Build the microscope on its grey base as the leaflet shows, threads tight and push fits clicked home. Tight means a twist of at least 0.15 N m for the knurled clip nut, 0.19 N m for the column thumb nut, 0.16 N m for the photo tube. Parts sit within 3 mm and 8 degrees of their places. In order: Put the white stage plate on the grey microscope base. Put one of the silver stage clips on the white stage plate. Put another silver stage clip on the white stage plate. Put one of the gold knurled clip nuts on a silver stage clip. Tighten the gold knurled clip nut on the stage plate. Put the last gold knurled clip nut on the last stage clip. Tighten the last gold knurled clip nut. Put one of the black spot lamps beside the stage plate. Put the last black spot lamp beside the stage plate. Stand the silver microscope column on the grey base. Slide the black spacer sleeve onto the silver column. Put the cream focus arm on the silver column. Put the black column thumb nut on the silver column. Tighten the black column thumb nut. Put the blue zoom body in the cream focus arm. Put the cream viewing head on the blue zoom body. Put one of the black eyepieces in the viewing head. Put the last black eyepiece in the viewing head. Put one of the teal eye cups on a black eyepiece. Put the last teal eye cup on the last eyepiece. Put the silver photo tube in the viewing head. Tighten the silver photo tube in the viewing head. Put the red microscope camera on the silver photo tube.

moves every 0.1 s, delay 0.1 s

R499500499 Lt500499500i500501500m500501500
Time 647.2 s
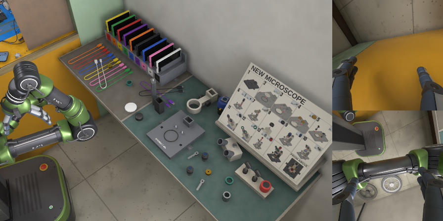C551 R374736424499600500593501537126t500425646i512574647m488574647e415761442 L317887570518588544410533471126t500575645i512426647m488426647e273841480

L504499497500503500500t500491500i500509500m500509500
L512499493499509501500t500488500i500512500m500512500
L525498485498518503500t500489500i500511500m500511500
L539498478496528505500t500489500i500511500m500511500
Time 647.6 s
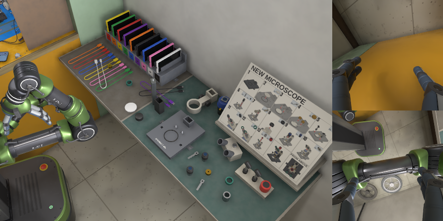C551 R374736424499600500593501537126t500425646i512574647m488574647e415762442 L320887568520588543409533476112t500565646i512436647m488436647e273841480

R499499500 L551498472496536506500t500489500i500511500m500511500
L557498469496541507500t500489500i500511500m500511500
L553498470497538507500t500489500i500511500m500511500
L543498475498532506500t500489500i500511500m500511500
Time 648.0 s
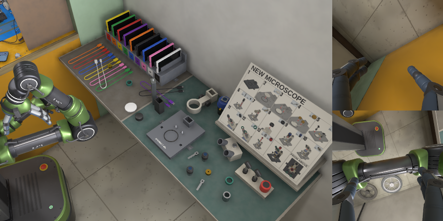C551 R374736424499600500593501537126t500425646i512574647m488574647e415761442 L339887557528592527405524519082t500550646i512451647m488451647e271843489

L530498483499522504500t500489500i500511500m500511500
L519498489499514502500t500489500i500511500m500511500
L510499495t500495499i500504499m500504499
L504499497500503500500t500481496i500515498m500515498
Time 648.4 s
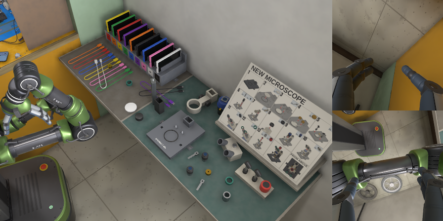C551 R374736424499600500593501537126t500425646i512574647m488574647e415761442 L347886553529594520410520538060t500539646i512462647m488462647e272843493

Lt500497500i500503500m500503500
Lt500482496i500515498m500515498
Lt500505502i500497501m500497501
hold
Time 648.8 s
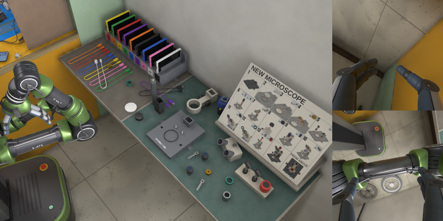C551 R374736424499600500593501537126t500425646i512574647m488574647e415761442 L348886552530594520410520540035t500525644i512473646m488473646e273844494

Lt500510502
R499499499 L500498500
R499495499e500496500 L500495500e501496500
R499490499e500491500 L500490500e501490500
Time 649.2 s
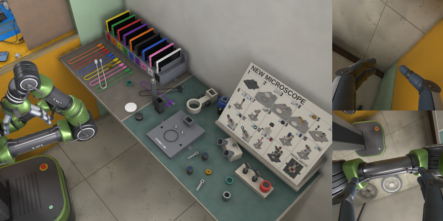C551 R374736424499600500593501537126t500425646i512574647m488574647e415761442 L348886552530593519410520539050t500534646i512467647m488467647e273844493

R499484500e500485500 L499484500e500484500
R499479500e500481500 L499479500e500479500
R499474500e500476500 L499474500e501476500
R499470499e501470500 L500469500e501474500
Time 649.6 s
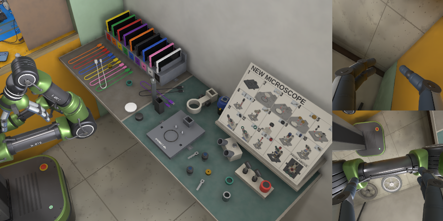C551 R374730424499600500593501537126t500425646i512574647m488574647e415757442 L348880553530593520410520539051t500535646i512467647m488467647e273839493

R499468499e501469500 L500468500e501474501
R499470499e500471500 L500470500e501474500
R499473499e500474500 L500473500e501474500
R499474500e500475500 L499473500e500474500
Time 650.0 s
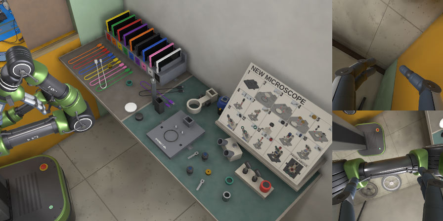C551 R374718424499600500593501537126t500425646i512574647m488574647e415744442 L348869553530593520410520539051t500535646i512467647m488467647e273828494

R499473500e500475500 L499473499e500474500
R499474500e500475500 L499474499e500474500
R499473499e500475500 L500474499e500474500
R499475499e500476499 L500474500e501474500
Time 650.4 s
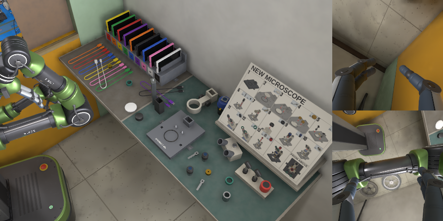C551 R374710424499600500593501537126t500425646i512574647m488574647e415737442 L348861553530593520410520539051t500535646i512467647m488467647e273821494

R499473499e500474499 L500473500e501474500
R499474499e500475500 L499474500e501474500
R499475499e500476500 L499474500e500474500
R499474500e500475500 L499474500e500474500
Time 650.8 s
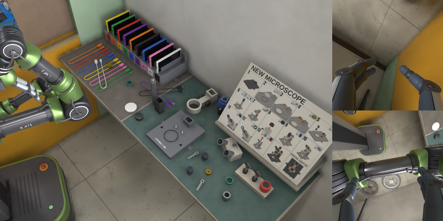C551 R374701424499600500593501537126t500425646i512574647m488574647e415728442 L348852553530593520410520539051t500535646i512467647m488467647e273812494

R499473500e500474500 L500473499e501474500
R499473500e500475500 L500474499e500474500
R499474499e500475500 L500473500e501474500
R499474499e500475499 L499474500e501474500
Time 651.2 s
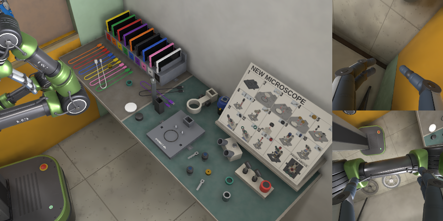C551 R374692424499600500593501537126t500425646i512574647m488574647e415719442 L348843552530593520410520539051t500535646i512467647m488467647e273803494

R499474499e500475499 L499474500e500474500
R499474499e500475500 L499473499e500474500
R499474499e500475500 L500473499e501474500
R499474499e500475500 L500473500e501474500
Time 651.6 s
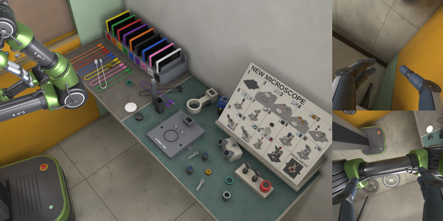C551 R374684424499600500593501537126t500425646i512574647m488574647e415710442 L348834552530593520410520539051t500535646i512467647m488467647e273794494

R499473500e500474500 L500473500e501474500
R499474500e500475500 L499474500e501474500
R499476500e500477500 L499476500e500474500
R499480499e499482499 L499480500e499474499
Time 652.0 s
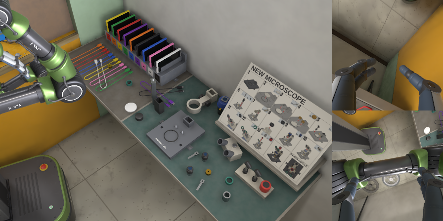C551 R374675424499600500593501537126t500425646i512574647m488574647e415701442 L348825553530593520410520539051t500535646i512467647m488467647e273785494

R499486499 L499486499e500480500
R499492499 L499492499e500488500
hold
hold
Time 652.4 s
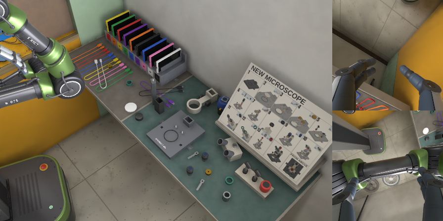C551 R374671424499600500593501537126t500425646i512574647m488574647e415696442 L348821552530594519410520539051t500535646i512467647m488467647e273778493

L500498500
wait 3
R499498499
R499496499 L499496500
R499492499e500493500 L499492500e500493500
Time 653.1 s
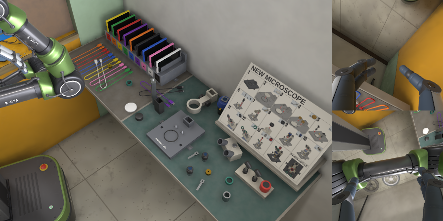C551 R374670424499600500593501537126t500425646i512574647m488574647e415696442 L348820553530593520410520539051t500535646i512467647m488467647e273778493

R498486499e500487500 L499486500e500486500
R498481499e500482500 L499481499e500479500
R498476499e500477500 L499476499e500476500
R499471500e500472500 L499471499e501475500
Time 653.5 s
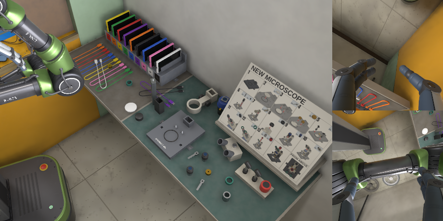C551 R374666424499600500593501537126t500425646i512574647m488574647e415692442 L348816553530593520410520539051t500535646i512467647m488467647e273774493

R499468500e500469500 L500467500e502475501
R499470500e500471500 L500469500e502475501
R499472499e500473500 L500472500e501474500
R499472499e500473500 L499472499e501473500
